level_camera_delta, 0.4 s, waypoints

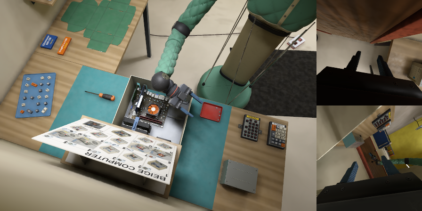R 167 883 326, 79 37 -49, 58 -21 79, 69. L 762 943 -151, -9 95 -29, -95 0 30, 49. Base. Camera 1138, -1 93 36, 100 1 0

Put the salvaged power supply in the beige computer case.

R578552441499500538431 L392543521517500495453 B500500500
